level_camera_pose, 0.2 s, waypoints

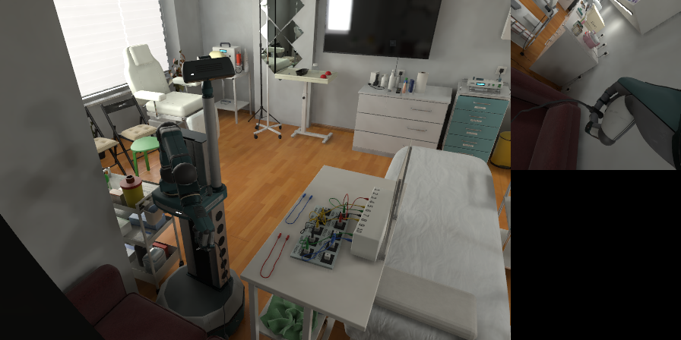R -176 695 743, -12 96 -26, 59 -14 -80, 2, tips 18 34 106, 19 57 107, 6 45 62. Base. Camera 1915, -1 49 87, 100 3 0
R456674436488596474559486420002t500500500i500500500m500500500 B500500500

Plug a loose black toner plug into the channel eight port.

R456669436488596474559486420000t500505498i501495498
